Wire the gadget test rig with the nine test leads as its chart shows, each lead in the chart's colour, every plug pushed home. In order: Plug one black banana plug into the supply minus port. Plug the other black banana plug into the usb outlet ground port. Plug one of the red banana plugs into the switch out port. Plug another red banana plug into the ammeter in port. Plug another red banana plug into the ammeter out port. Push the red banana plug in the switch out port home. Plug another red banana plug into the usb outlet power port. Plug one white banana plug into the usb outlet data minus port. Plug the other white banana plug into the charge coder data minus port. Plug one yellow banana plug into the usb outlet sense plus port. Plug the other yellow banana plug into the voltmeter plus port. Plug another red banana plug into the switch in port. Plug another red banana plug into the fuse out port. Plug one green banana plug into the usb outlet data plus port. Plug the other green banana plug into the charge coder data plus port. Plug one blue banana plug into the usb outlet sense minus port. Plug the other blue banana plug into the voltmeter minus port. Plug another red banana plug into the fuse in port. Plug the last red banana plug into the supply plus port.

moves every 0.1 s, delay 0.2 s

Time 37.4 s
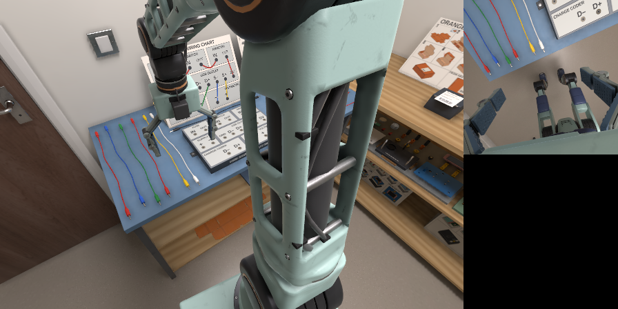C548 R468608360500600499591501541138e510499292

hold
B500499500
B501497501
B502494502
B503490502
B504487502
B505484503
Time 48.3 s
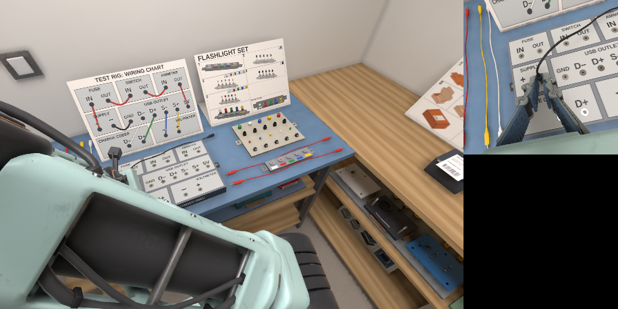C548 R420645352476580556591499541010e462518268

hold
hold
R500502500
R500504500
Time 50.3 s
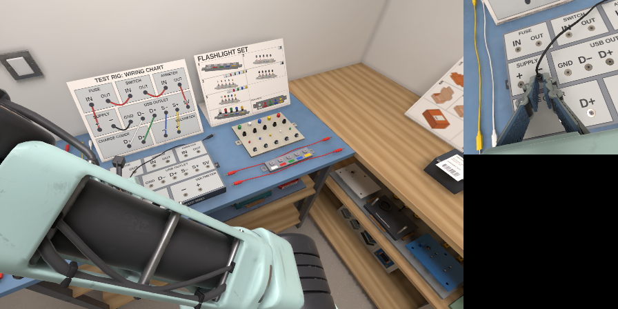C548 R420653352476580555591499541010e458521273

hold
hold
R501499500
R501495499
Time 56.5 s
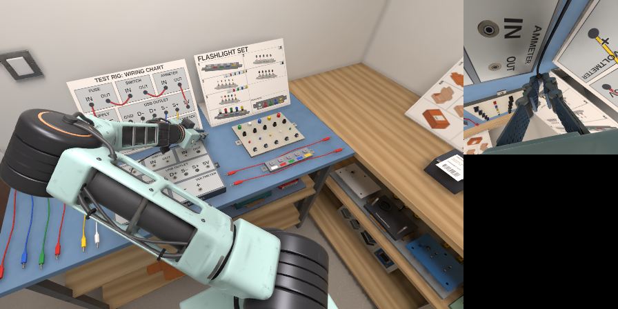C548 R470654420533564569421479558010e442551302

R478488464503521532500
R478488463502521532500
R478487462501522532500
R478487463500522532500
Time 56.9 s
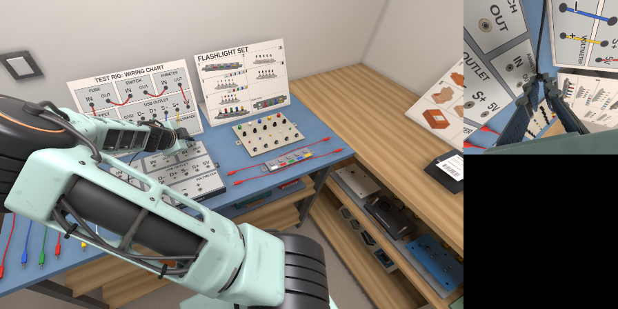C548 R459647402519572566467441574010e446537290

R477487463499523531500
R477486463497524531500
R478487463496523531500
R478488464495523530500
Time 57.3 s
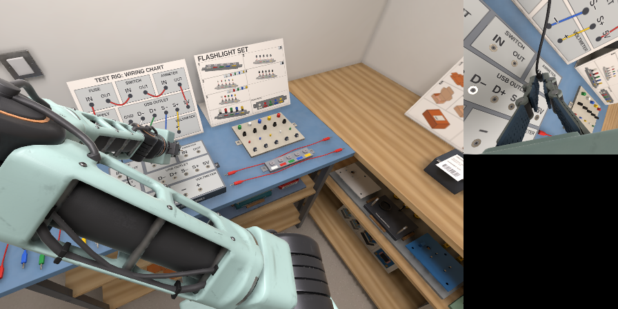C548 R449641385504577563524438575010e455525279

R478487463494523530500
R479489465493522528500
R482495469493520525500
R485506477494515518500
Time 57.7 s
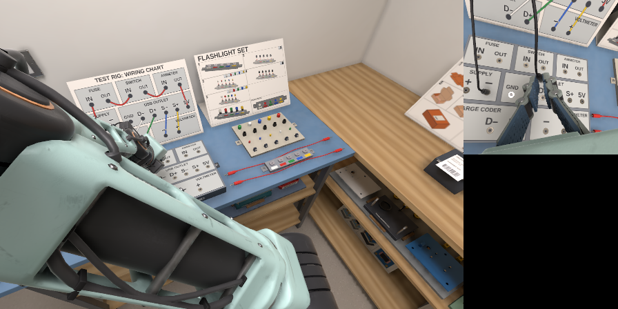C548 R439635368488580559572466560010e467514271

R489515484495510512500
R494523492497505507500
R498525497e494505528
R500520500
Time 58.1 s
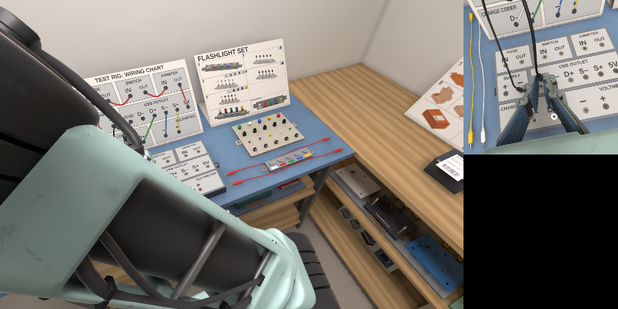C548 R433637358479580556591494542010e471511270

R500513500
R500506499
hold
R500500500
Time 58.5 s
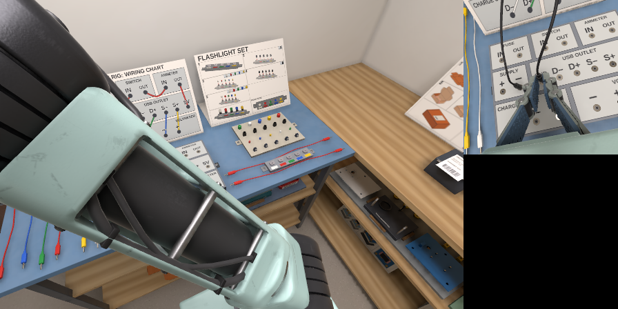C548 R433645357478580555591497540010e468513279

hold
hold
hold
hold
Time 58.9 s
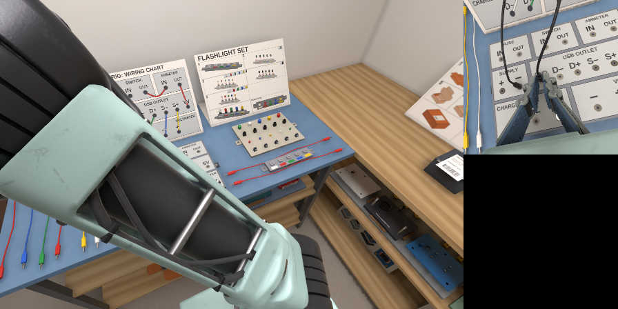C548 R432646357478580555591497541010e468513280

hold
hold
hold
hold
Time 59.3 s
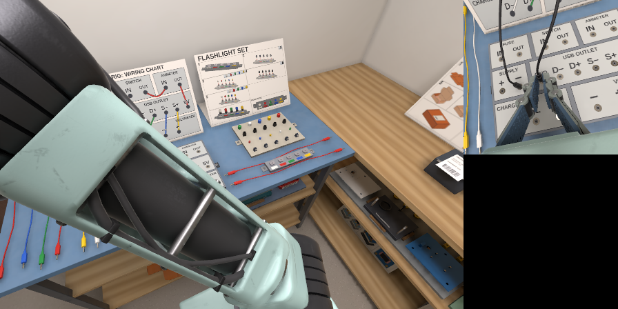C548 R432646357478580555591497541010e468513280

hold
R500501500
R500502501500499501500
R501504501
R501505500500499501500
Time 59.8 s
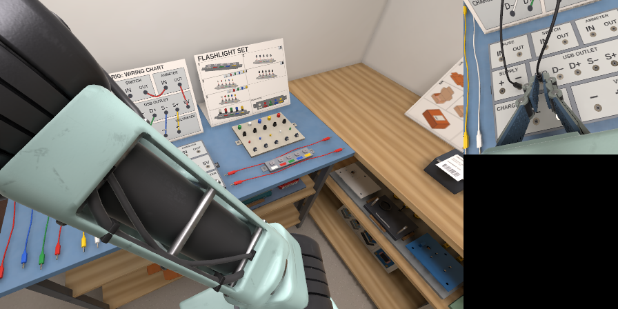C548 R432646357478580555591497541010e468513280

R500507499
R500509500
R500511500499500500500
R501513499499500499500
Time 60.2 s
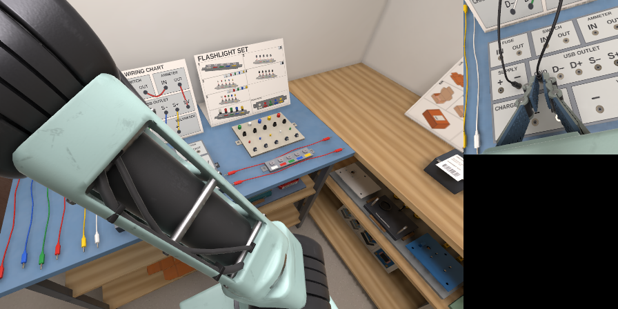C548 R433649357476580555591498542010e468514284

R500513499
R501512498498500499500
hold
R501507498
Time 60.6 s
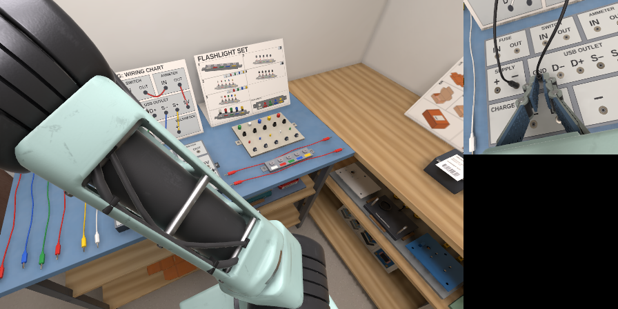C548 R432652358476580556591498542010e465516286

hold
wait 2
R501504498
R501502498
R501500498
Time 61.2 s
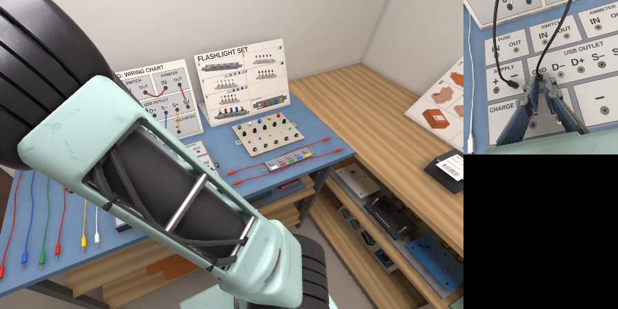C548 R432653358476580555591499541010e465516287

R501500498499500499510
hold
R500499499
hold
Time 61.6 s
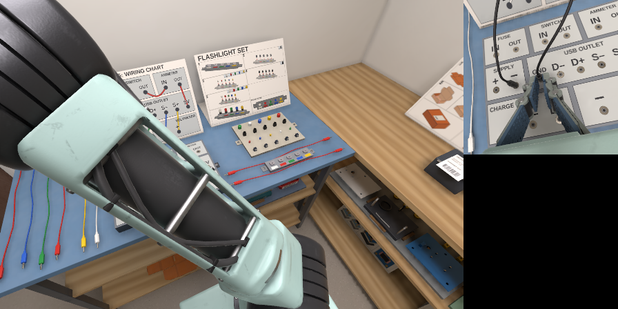C548 R433653357477581554591498542012e466516286

R500499500
R501495498
R502487496
R503474494
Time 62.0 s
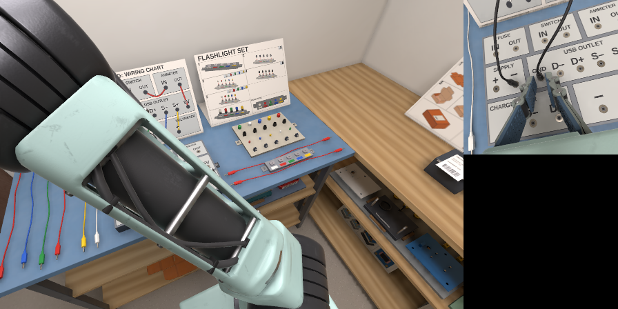C548 R433652357477581554591498542021e466516286

R504463493
R504458494499501500500
R502458496
R500460497499501500500
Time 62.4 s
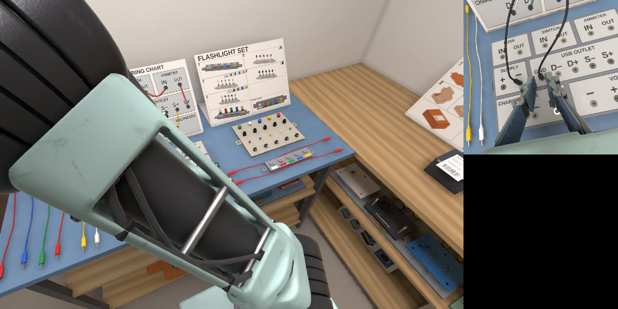C548 R434644355477581554591498542021e474510277

R500474498
Re499503486
R500500502e493505491
Re491506490
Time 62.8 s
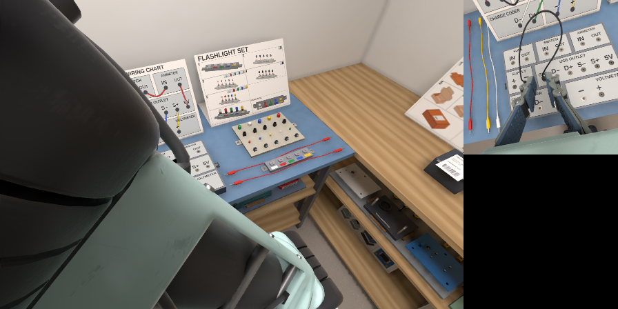C548 R435625353476582552591500541021e481506262

R500500500500500500500e491507489
Re490508488
Re488510485
R501492500499501501500e489512479
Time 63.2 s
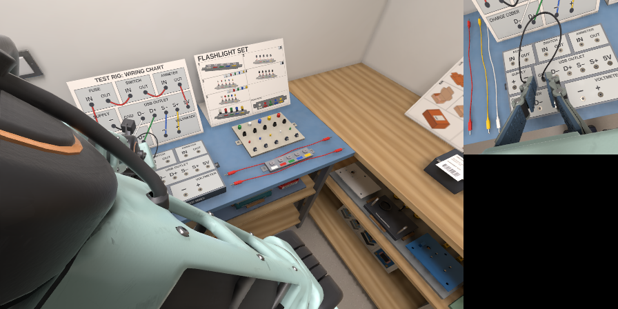C548 R435625353477582553591500541021e478509257

R502469500496502502500
R507451502493505504497e502509470
R519456507489508506500e500504488
R531474513485510507500e494500512
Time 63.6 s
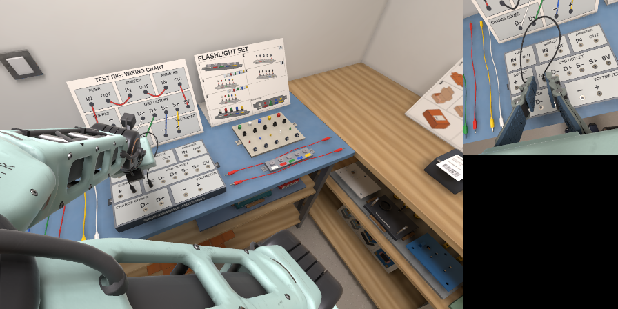C548 R435622353476582551592501540021e475513248

R545493521482514509500e488496536
R552506523480516510500e490491554
R550510521481516509500e500488560
R545510519482517507500e513486560
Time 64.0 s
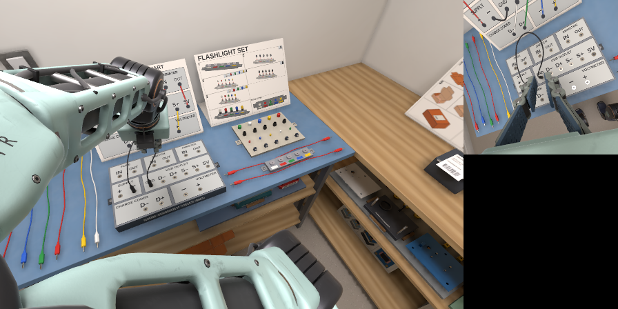C548 R448606359473589536595519523018e472513251

R542511518482517507500e515490559
R541515518483517507500e507500558
R539517517484517506500e500509556
R538521517484517506500e498516560
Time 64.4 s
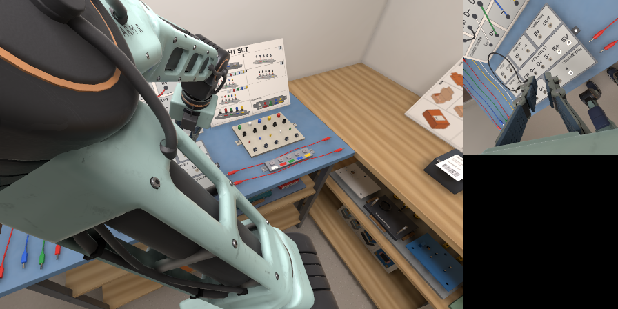C548 R468611368468593517594534491018e476508278

R537526517484517506500e499522564
R538529516483518506500e503528567
R539532517481519508500e511536572
R539534518479519509500e523544575
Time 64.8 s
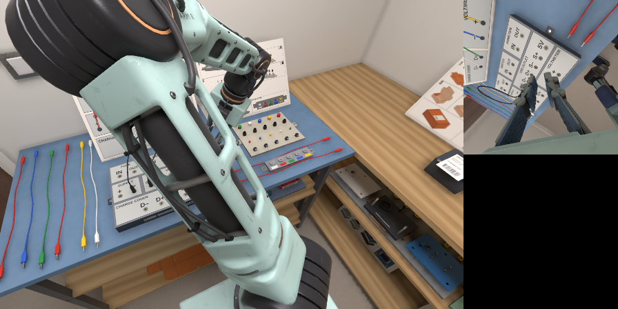C548 R482619374462592504585537463018e476515305

R540536518477518510500e534551574
R540535517475517510500e545557568
R538533516475515510500e554557557
R534530514476513509500e564548543
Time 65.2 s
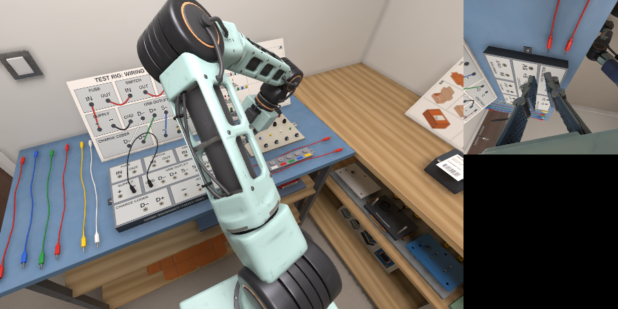C548 R501636383447584485564527428018e485534338

R526523511481510507500e559533526
R518515508488506505500e545521514
R508507504494503502500e524509505
hold
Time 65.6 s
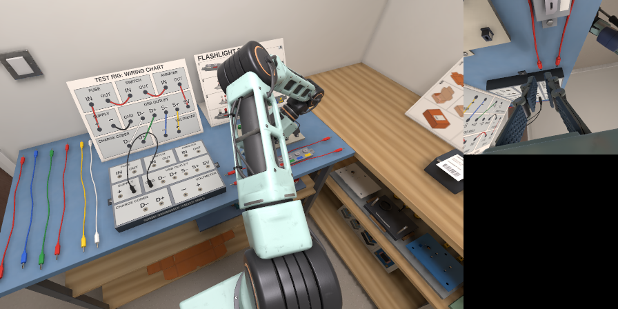C548 R516648389433566468546504411018e510556357

hold
R501500500
hold
R497502499
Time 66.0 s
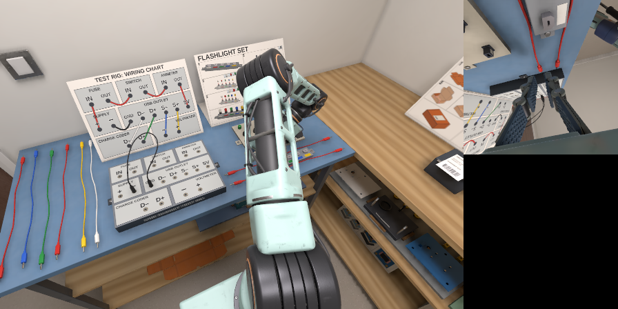C548 R518650390430563466544500410018e517558359

R491505497501501499500
R483510493
R475515489501501498500
R472519488501501497500
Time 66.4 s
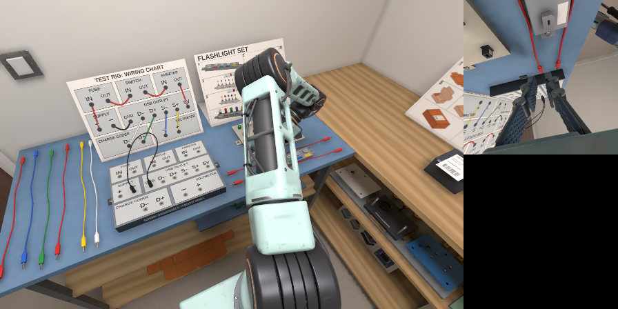C548 R517651389431563466544500410018e515558358

R474520489501501497500e477498496
R482517492e483503498
R490513495
R495508498
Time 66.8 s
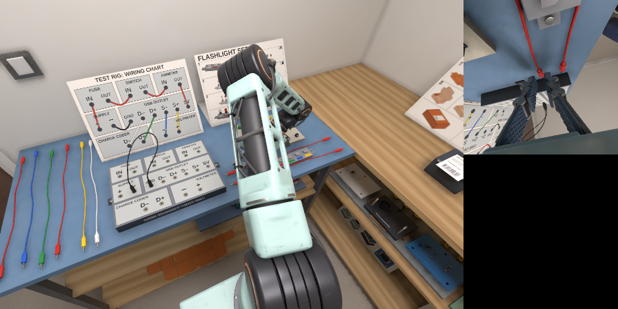C548 R506658385432566469542500409018e507556357

R498504499
R499503500500501500491
R499503500500501500491
R499503500500500500491
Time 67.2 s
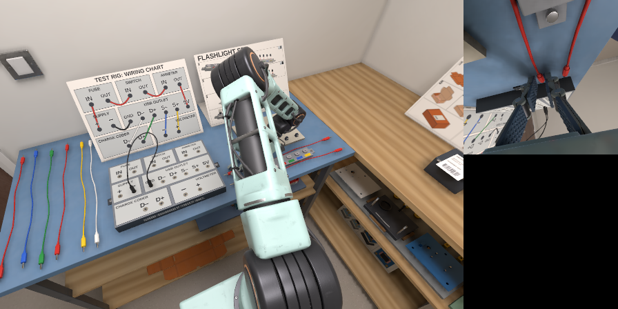C548 R502662383432567469542500409017e504557357

hold
hold
hold
R499503500500500499493
